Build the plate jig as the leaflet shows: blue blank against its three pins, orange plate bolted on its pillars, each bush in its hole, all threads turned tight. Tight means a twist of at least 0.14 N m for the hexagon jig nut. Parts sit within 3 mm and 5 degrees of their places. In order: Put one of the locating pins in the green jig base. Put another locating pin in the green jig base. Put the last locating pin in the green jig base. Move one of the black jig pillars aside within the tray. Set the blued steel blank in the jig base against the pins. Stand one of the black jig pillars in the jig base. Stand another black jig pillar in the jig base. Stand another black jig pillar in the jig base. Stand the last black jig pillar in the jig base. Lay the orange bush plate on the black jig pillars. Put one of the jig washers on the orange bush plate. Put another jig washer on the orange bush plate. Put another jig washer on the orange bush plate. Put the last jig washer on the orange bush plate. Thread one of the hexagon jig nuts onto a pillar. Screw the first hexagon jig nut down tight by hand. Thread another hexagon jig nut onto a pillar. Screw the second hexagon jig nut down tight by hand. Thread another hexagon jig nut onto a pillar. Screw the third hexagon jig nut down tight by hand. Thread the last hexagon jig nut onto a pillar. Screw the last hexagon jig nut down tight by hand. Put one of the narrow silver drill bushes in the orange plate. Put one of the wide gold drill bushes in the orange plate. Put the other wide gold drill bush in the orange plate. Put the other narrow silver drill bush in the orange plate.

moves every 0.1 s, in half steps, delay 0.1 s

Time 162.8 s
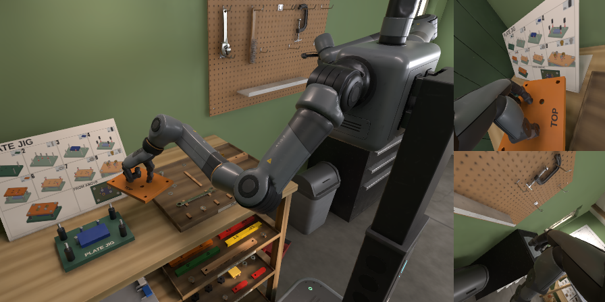C529 R617580603529593521527470592096t517487622i529606623m506607625r482607621e683525543 L426634444501600500599499516025t517481623i526425625m506455564r486457556e516597385

L472484459499464502500
L472486459500464500500
L473484461500464500500
L479486467497470501500
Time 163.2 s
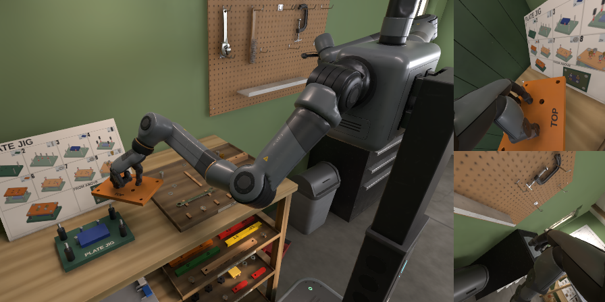C529 R617580603529593521527470592096t517487622i529606623m506607625r482607621e683525543 L420632435501600500591499542025t517481623i526425625m506455564r486457556e514597389

L489490483499484502500
hold
L504494501
hold
